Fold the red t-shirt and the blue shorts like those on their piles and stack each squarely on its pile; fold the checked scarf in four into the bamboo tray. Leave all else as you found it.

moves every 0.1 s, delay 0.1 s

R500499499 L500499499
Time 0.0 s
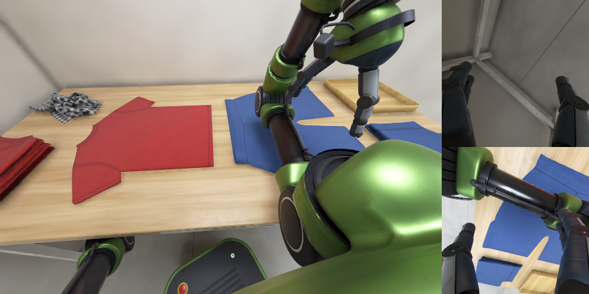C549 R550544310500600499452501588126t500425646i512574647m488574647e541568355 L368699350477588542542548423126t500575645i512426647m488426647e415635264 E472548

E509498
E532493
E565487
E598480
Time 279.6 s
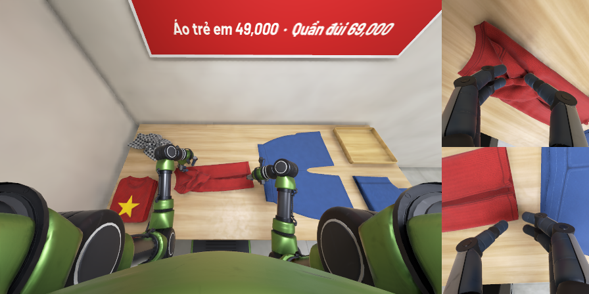C558 R546693316500598517600500502022t500480646i512519647m488519647e552655223 L450696336500600500582500557028t500523646i512478647m488478647e444657241 E500557

L461497505500524500500
L463498505500523500500
L466499504500521500500
L470500503499519500500
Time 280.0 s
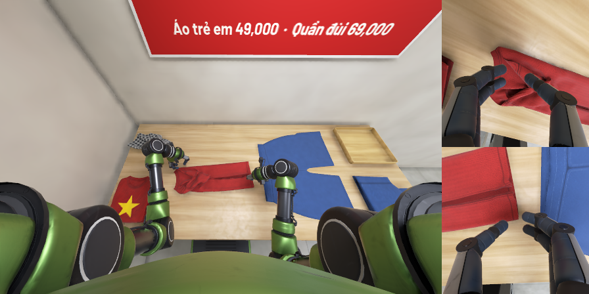C558 R546693316500598517600500502022t500480646i512519647m488519647e552655223 L438695338500600500594500533028t500523646i512478647m488478647e442656248 E500557

L476499502499516501500
L482499501500512500500
L489499500500507500500
hold
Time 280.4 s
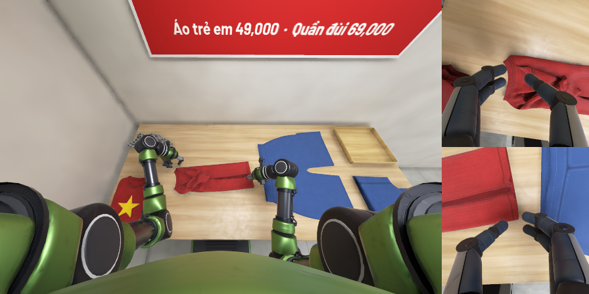C558 R546693315500598517600500502022t500480646i512519647m488519647e553655223 L431695339500600500599500517028t500523646i512478647m488478647e439655254 E500557

hold
hold
hold
R493500498t500497500i500503500m500503500
R484500497499499501500 L500500499
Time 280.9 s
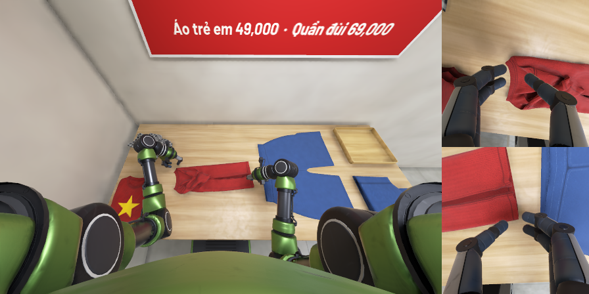C558 R546693316500598517600500502022t500480646i512519647m488519647e553655223 L430695339500600500599500515028t500523646i512478647m488478647e439655255 E500557

R471500496 L501501499
R460499494498499502500
R449500493498498502500 L502502499
R441500492497498502500 L502502500
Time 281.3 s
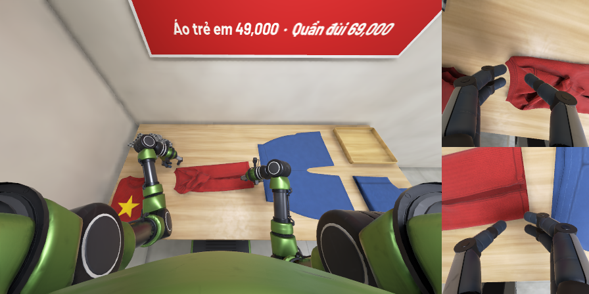C558 R537693314499599516600501503028t500477646i512521647m488522647e554655222 L430696339500600500599500515028t500523646i512478647m488478647e439655255 E500557

R437501491497497503500 L502503500
R435501491497497503500 L502503500
R434502491497497503500 L502503499
R433502492497498503500 L502503499
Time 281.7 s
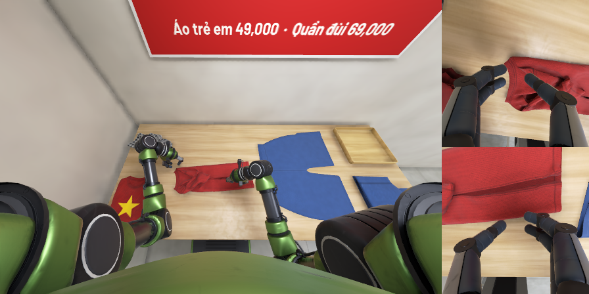C558 R517693312497599512600502506028t500477646i512522647m488522647e559655224 L430697339500600500599500515028t500523646i512478647m488478647e439655255 E500557

R433503492497498503500 L502503499
R433503492496497504500 L502503499500501501500
R434503492496497504500 L502503499
R434503492 L502504499
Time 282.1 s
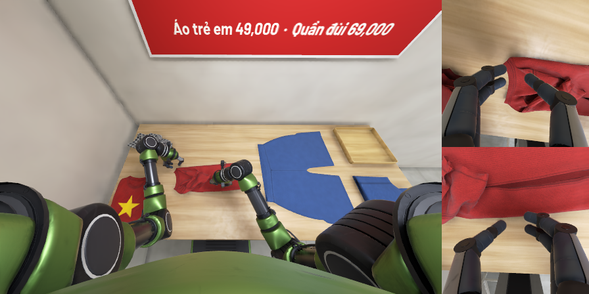C558 R496694309495600508600505508028t500477646i512522647m488522647e559656231 L431698339500600500599500515028t500523646i512478647m488478647e439655255 E500557

R434505492497498503500 L502504499500500500500
R434507492497498502500 L503504499
R434509493497497502500 L503503500
R435511493497497502500 L503503500
